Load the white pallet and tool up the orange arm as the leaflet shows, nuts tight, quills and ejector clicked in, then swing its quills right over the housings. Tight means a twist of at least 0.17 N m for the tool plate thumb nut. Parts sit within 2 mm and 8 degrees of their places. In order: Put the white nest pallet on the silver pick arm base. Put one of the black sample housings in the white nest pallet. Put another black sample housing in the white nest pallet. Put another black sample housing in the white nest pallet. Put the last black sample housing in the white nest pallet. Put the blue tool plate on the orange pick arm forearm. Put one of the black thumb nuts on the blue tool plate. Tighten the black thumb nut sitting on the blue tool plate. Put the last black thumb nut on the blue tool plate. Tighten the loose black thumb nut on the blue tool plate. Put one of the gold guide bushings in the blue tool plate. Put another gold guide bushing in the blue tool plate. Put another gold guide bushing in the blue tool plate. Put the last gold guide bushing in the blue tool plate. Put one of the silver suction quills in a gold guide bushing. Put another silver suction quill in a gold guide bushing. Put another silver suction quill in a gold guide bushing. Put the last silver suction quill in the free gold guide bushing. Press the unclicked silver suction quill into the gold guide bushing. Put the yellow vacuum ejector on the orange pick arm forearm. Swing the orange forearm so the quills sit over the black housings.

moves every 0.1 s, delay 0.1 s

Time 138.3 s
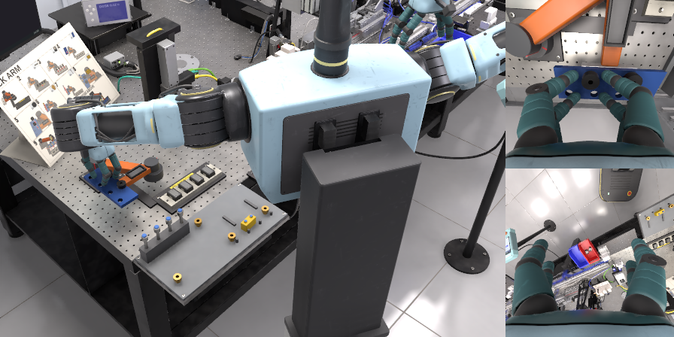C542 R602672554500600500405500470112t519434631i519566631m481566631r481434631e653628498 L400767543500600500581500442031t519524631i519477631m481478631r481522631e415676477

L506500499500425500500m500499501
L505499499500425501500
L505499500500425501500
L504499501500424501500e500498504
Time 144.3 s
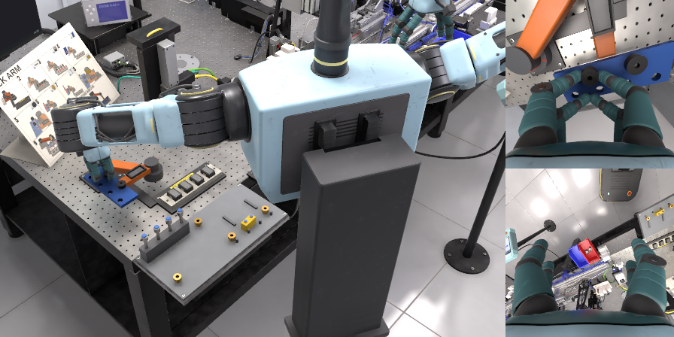C542 R602672554500600500405500470112t519434631i519566631m481566631r481434631e653628498 L397768542500600500550500413018t519517630i519483631m481494627r481507627e415676477

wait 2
Lt500495498i500509497m500503499r500498499
Lt499500500i500499500m500501500r500501500
Lt500502500i500498500m500498500r500502500
Lt500504500i500496500m500496500r500504500
Lt500505500i500495500m500490502r500508502
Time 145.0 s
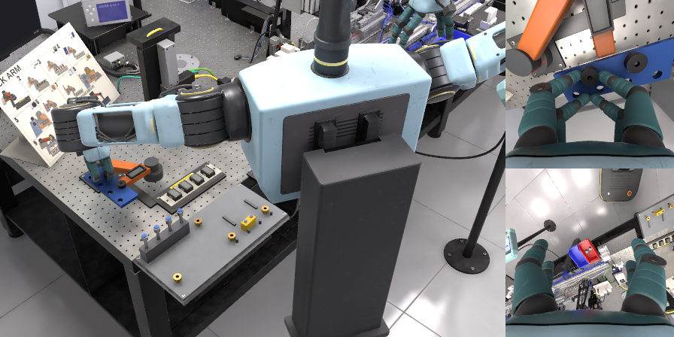C542 R602672554500600500405500470112t519434631i519566631m481566631r481434631e653628498 L397768542500600500549500413022t518519631i519481631m481493627r481509627e415676477

Lm500488503r500510503
Lt500502500i500498500m500489503r500510503
Lm500492502r500507502
L503499499500493500500m500495501r500505501
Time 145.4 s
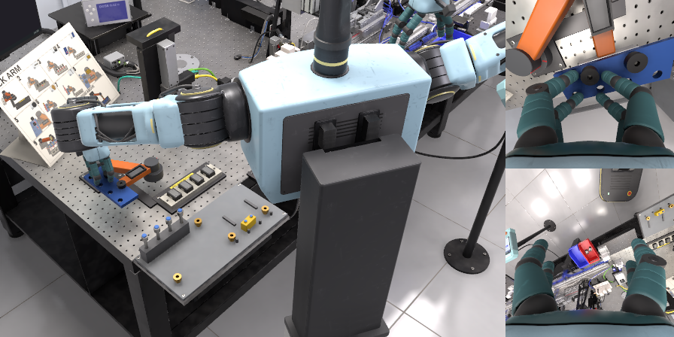C542 R602672554500600500405500470112t519434631i519566631m481566631r481434631e653628498 L397768542500600500549500413030t518523631i519477631m481483630r481518630e415676477

L506499499500479500500m500497501r500503501
L509499500500461500500
L510499501500445500500
L509499501500434500500m500499500r500501500
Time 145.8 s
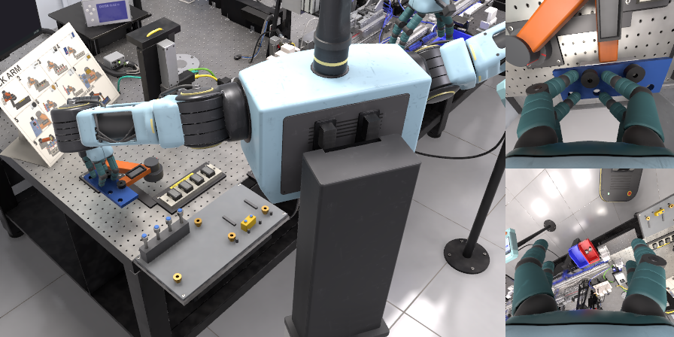C542 R602672554500600500405500470112t519434631i519566631m481566631r481434631e653628498 L399768542500600500570500428030t519523631i519477631m481478631r481522631e415676477

L508499501500428500500
L506499500500425500500e500498501
L505500500500425501500e500498502
L505499500500425501500
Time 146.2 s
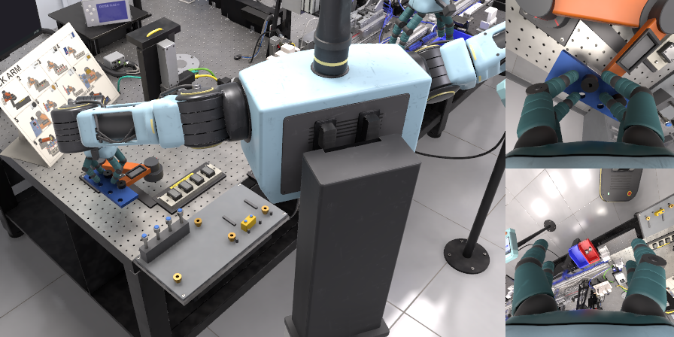C542 R602672554500600500405500470112t519434631i519566631m481566631r481434631e653628498 L401767543500600500600500500030t519523631i519477631m481477631r481523631e415676477

L505500501500425501500
L504499502501424500500
L503499502501424500500
L503500502500424500500
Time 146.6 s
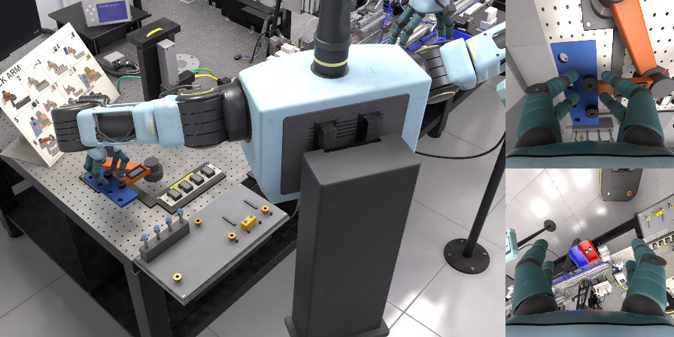C542 R602672554500600500405500470112t519434631i519566631m481566631r481434631e653628498 L402767544500600500567500575030t519523631i519477631m481477631r481523631e415676477

L502500503500425500500
L501499503500425500500
L500499504500425500500
L499499503500425500500e502501505
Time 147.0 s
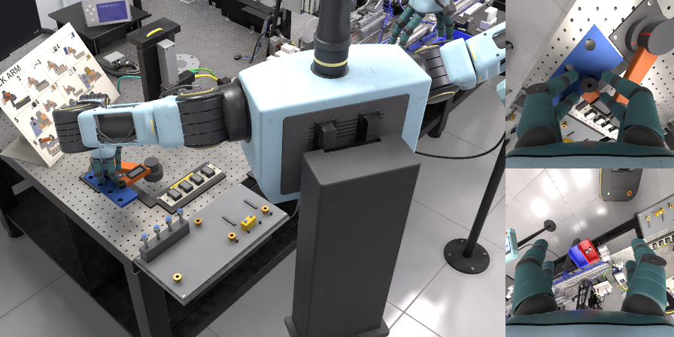C542 R602672554500600500405500470112t519434631i519566631m481566631r481434631e653628498 L403768545500600500488500599030t519523631i519477631m481477631r481523631e415677478

L498499503500424500500
L497499502500424501500
L497500501500424500500
L497500500500425500500
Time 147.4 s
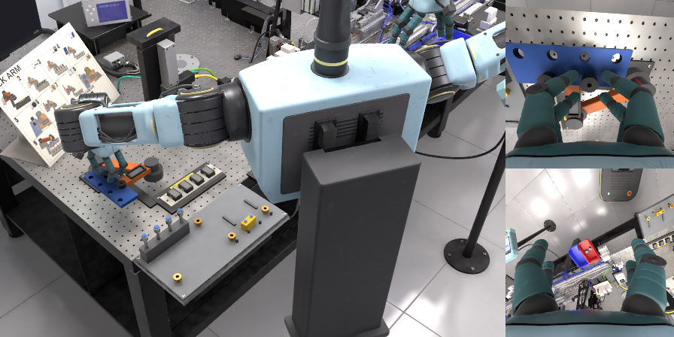C542 R602672554500600500405500470112t519434631i519566631m481566631r481434631e653628498 L402767546500600500418500557030t519523631i519477631m481477631r481523631e416678479

L496500500500425500500
L496499499500425500500e500499503
L496499498500425500500
L495499498500424500500
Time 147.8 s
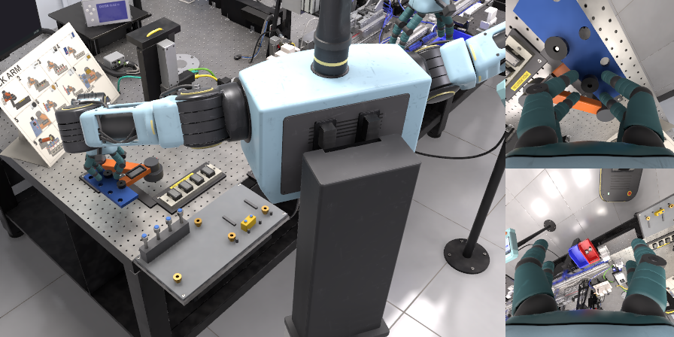C542 R602672554500600500405500470112t519434631i519566631m481566631r481434631e653628498 L401768546500600500401500487030t519523631i519477631m481477631r481523631e416678479

L493499498500424500500
L491499498500430500500
L490499498500439500500
L492500497500455500500t500489500i500512500m500512500r500489500
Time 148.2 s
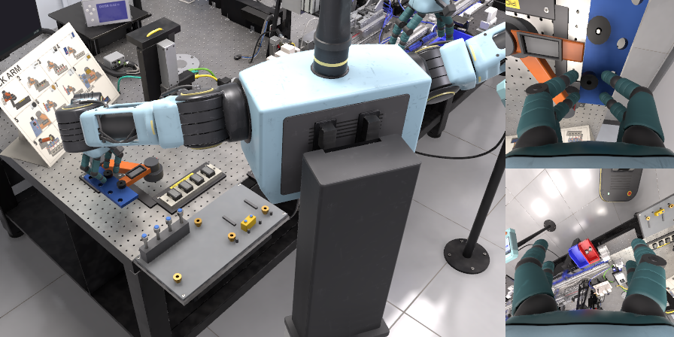C542 R602672554500600500405500470112t519434631i519566631m481566631r481434631e653628498 L398767546500600500451500413030t519523631i519477631m481477631r481523631e416678479

L495500498500473500500
Lt500492500i500505500m500505500r500492500
Lt500499498i500505497m500502498r500498498
Lt500495497i500512494m500507496r500494496
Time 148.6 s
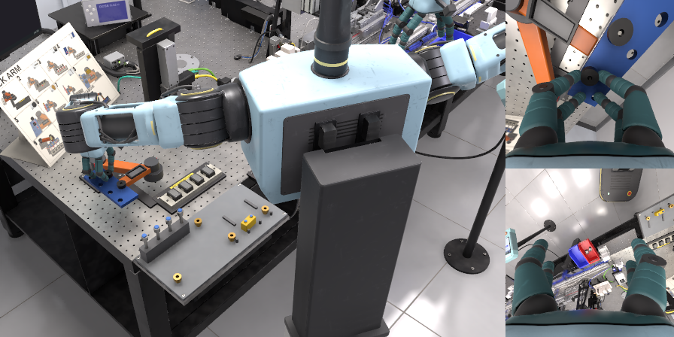C542 R602672554500600500405500470112t519434631i519566631m481566631r481434631e653628498 L397767545500600500480500402020t518518632i519482632m481486631r481514631e416679480

Lt500491496i500517492m500512494r500489494
L500499500500508500500i500515494r500491496
L501498502500521500500t500489496i500516494m500508497r500493497
L503498504500539500500m500505498
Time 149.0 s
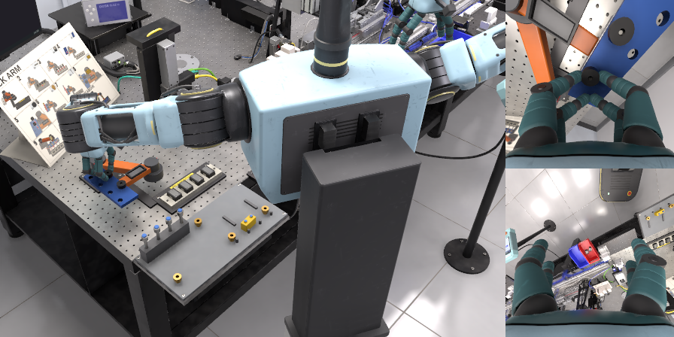C542 R602672554500600500405500470112t519434631i519566631m481566631r481434631e653628498 L397768546500600500477500403018t519518631i519484631m481494627r481507627e416679480

L505499506500555500500
L507499507500566500500
L509499507500572500500
L510499505500575500500
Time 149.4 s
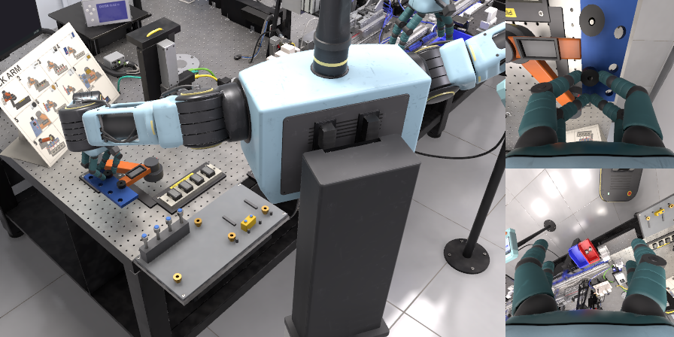C542 R602672554500600500405500470112t519434631i519566631m481566631r481434631e653628498 L398768548500600500426500433018t519517630i519483631m481494627r481507627e417679481

L512499503500576500500
L512499500500576499500
L512499498500575499500e499495498
L511499495500575500500e497494497
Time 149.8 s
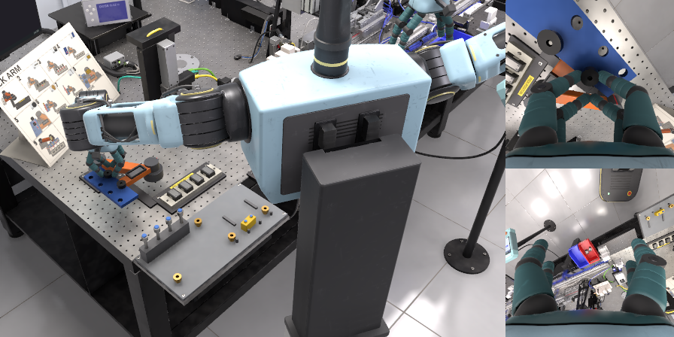C542 R602672554500600500405500470112t519434631i519566631m481566631r481434631e653628498 L402768549500600500401500511018t519517630i519483631m481494627r481507627e417679482

L511499493500575500500
L509499491500576500500
L508499490500576499500
L505499488500576499500
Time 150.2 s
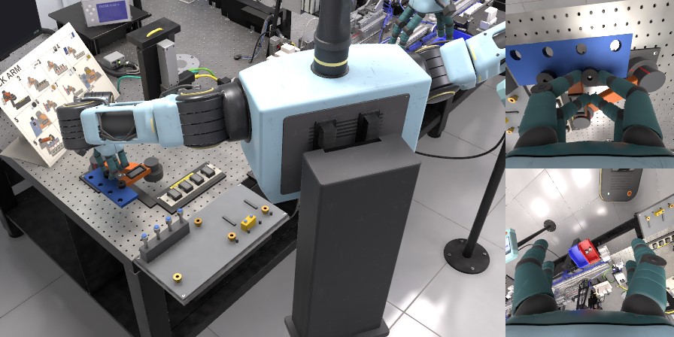C542 R602672554500600500405500470112t519434631i519566631m481566631r481434631e653628498 L405768547500600500442500582018t519517630i519483631m481494627r481507627e416678480

L503499487500575500500
L500499487500575500500
L498499488500576500500
L496499489500576500500
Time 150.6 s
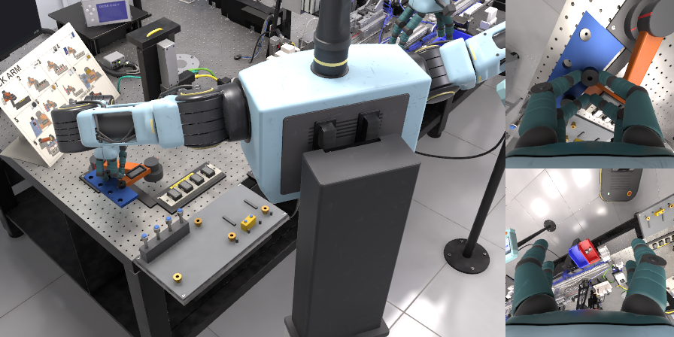C542 R602672554500600500405500470112t519434631i519566631m481566631r481434631e653628498 L406768544500600500523500597018t519517630i519483631m481494627r481507627e415677477

L493499490500576500500
L491499491500575500500
L490499493500575500500
L489499496500575500500e499496502
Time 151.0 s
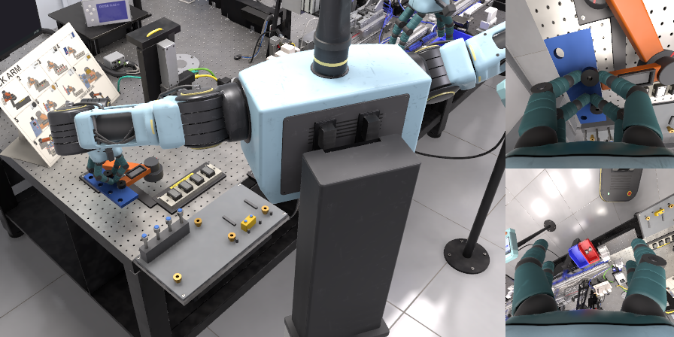C542 R602672554500600500405500470112t519434631i519566631m481566631r481434631e653628498 L403768541500600500588500547018t519517630i519483631m481494627r481507627e414676474

L489499498500576500500
L489499501500576500500
L489499503500576500500
L491499505500571500500
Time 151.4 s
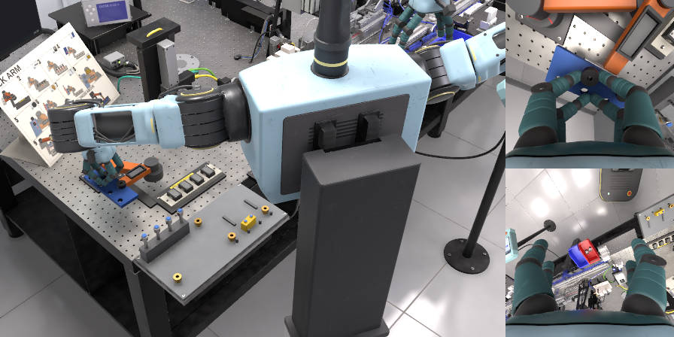C542 R602672554500600500405500470112t519434631i519566631m481566631r481434631e653628498 L400768540500600500594500465018t519517630i519483631m481494627r481507627e414675475

L493499505500562500500
L495499504500546500500
L497499502500527500500
hold
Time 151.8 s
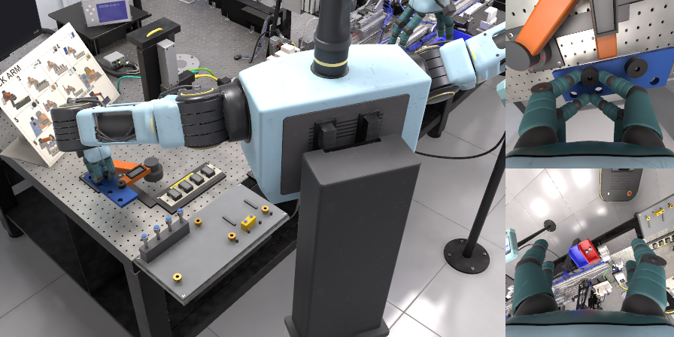C542 R602672554500600500405500470112t519434631i519566631m481566631r481434631e653628498 L397768542500600500553500415018t519517630i519483631m481494627r481507627e415676477

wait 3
Lt500493498i500513496m500503499r500496499
Lt500497500i500504499m500501500r500499500
Lt500501500i500499500m500499500r500501500
Lt500503500i500497500m500497500r500503500
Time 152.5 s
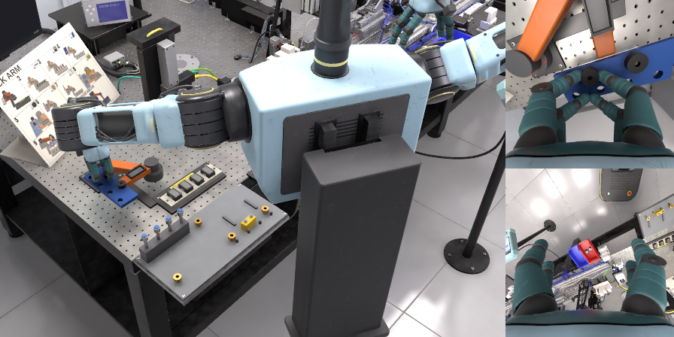C542 R602672554500600500405500470112t519434631i519566631m481566631r481434631e653628498 L397768542500600500548500412019t519518631i519483631m481494627r481507627e415676477

Lt500504500i500495500m500495500r500505500
L501499499m500496500
Lt500501500m500492502r500507502
Lt500501500m500490503r500508503
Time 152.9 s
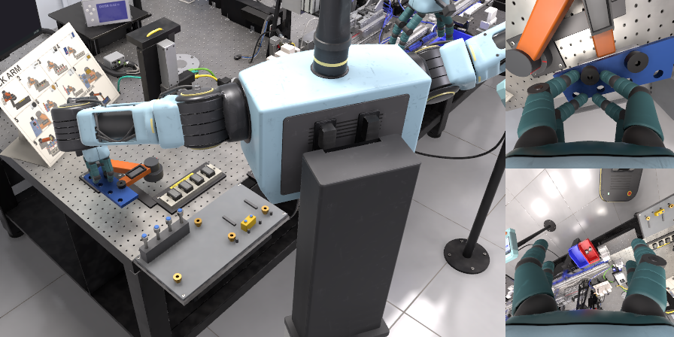C542 R601672554500600500405500470112t519434631i519566631m481566631r481434631e653628498 L397768542500600500548500412028t519522631i519478631m481489628r481512627e415676477

Lm500490503r500509503
Lm500493502r500507502
L501499499500498500500t500501500m500495501
L504500499500486500500r500503501
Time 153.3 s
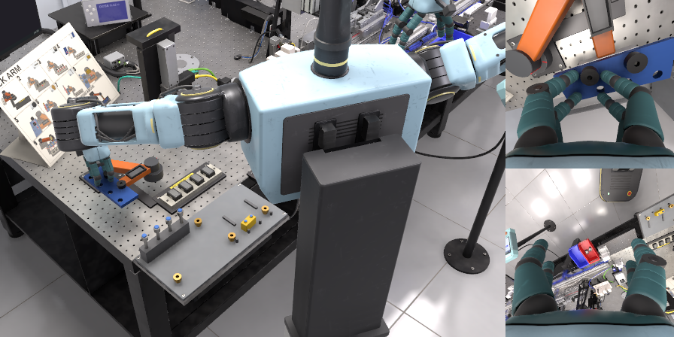C542 R602672554500600500405500470112t519434631i519566631m481566631r481434631e653628498 L397768542500600500548500412029t519522631i519477631m481479631r481521630e415676477

L507500499500471500500
L509500500500452500500
L510499501500438500500
L509499501500430500500
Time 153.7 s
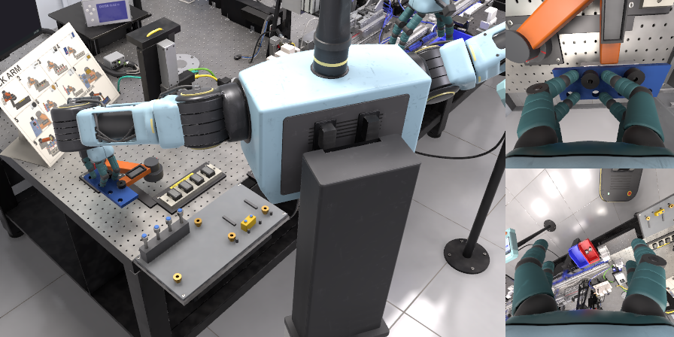C542 R602672554500600500405500470112t519434631i519566631m481566631r481434631e653628498 L399768542500600500569500428030t519523631i519477631m481477631r481522631e415676477

L508499501500427500500
L506499500500425501500
L505499500500425501500e500498501
L504500500500424501500e500498503
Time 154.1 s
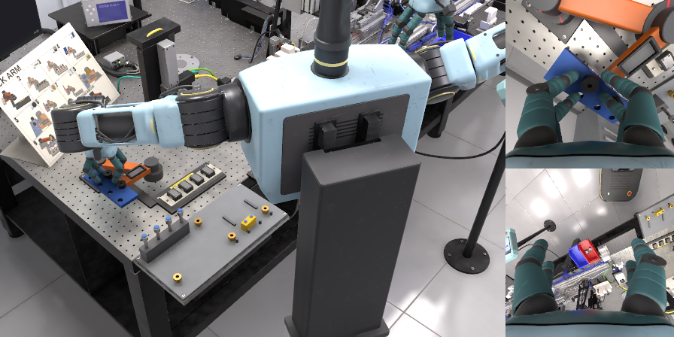C542 R602672554500600500405500470112t519434631i519566631m481566631r481434631e653628498 L401768543500600500600500510030t519523631i519477631m481477631r481523631e415676477

L504500501501425500500
L504499502501425500500
L503499502500425500500
L502499503500424500500
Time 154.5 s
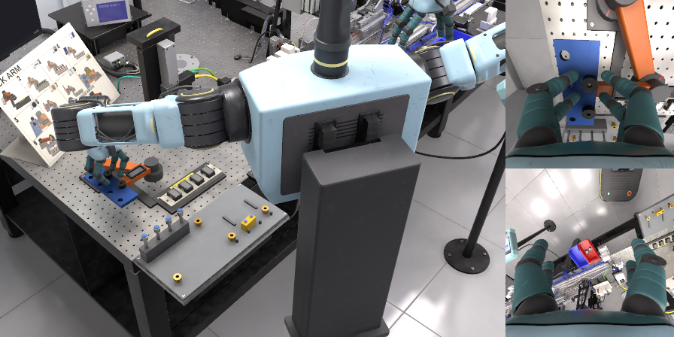C542 R602672554500600500405500470112t519434631i519566631m481566631r481434631e653628498 L403768544500600500559500581030t519523631i519477631m481477631r481523631e415676477

L501499503500424500500
L501499504500424500500
L500500503500425500500
L499500502500425500500
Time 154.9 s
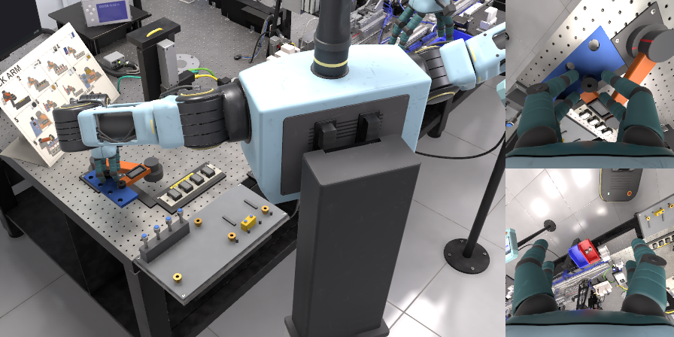C542 R602672554500600500405500470112t519434631i519566631m481566631r481434631e653628498 L403768545500600500478500598030t519523631i519477631m481477631r481523631e415677478

L498500502500425500500
L497499502500424500500
L497499501500424500500e501499506
L496499500500424500500
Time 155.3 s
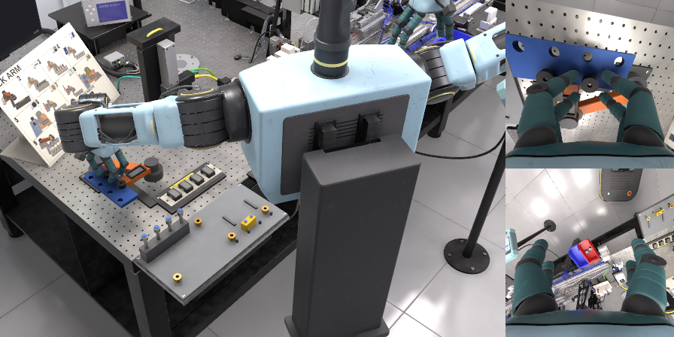C542 R602672554500600500405500470112t519434631i519566631m481566631r481434631e653628498 L402768546500600500412500548030t519523631i519477631m481477631r481523631e416678479

L496499500500425500500
L496499499500425500500
L496499498500425500500
L494499498500425500500
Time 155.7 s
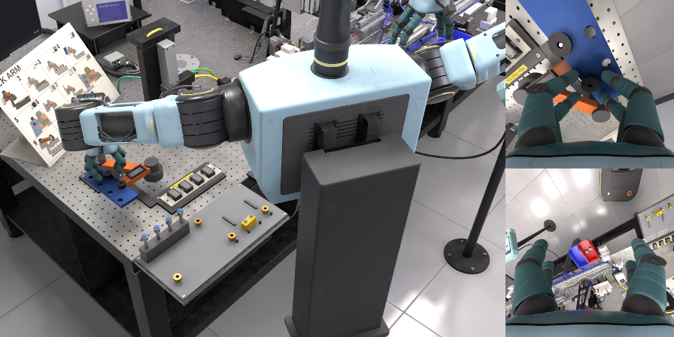C542 R602672554500600500405500470112t519434631i519566631m481566631r481434631e653628498 L401768546500600500406500467030t519523631i519477631m481477631r481523631e416678480

L492500498500426500500
L490500498500434500500
L491499497500445500500t500495500i500507500m500505500r500494500
L493499497500464500500t500489500i500512500m500511500r500488500
